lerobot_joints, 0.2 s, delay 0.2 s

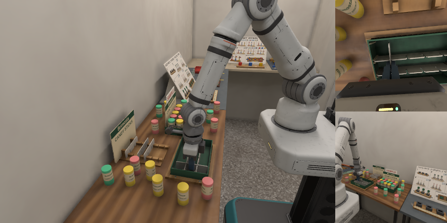R joints -27 38 119 0 23 33, 466 204 30, 0 0 -100, -11 -99 0, 2. Torso joints 539. Base. Camera 441 801 569, 16 -88 -45, -99 -16 -4
{"j1.pos": -26.7, "j2.pos": 38.1, "j3.pos": 119.2, "j4.pos": -0.2, "j5.pos": 22.6, "j6.pos": 33.3, "grip.pos": 1, "t1.pos": 538.8, "forward.pos": 0.0, "left.pos": 0.0, "turn_left.pos": 0.0}

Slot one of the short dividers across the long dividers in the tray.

{"j1.pos": -26.7, "j2.pos": 38.2, "j3.pos": 119.2, "j4.pos": 0.0, "j5.pos": 22.5, "j6.pos": 33.1, "grip.pos": 18, "t1.pos": 538.6, "forward.pos": 0.2, "left.pos": 0.0, "turn_left.pos": 0.0}
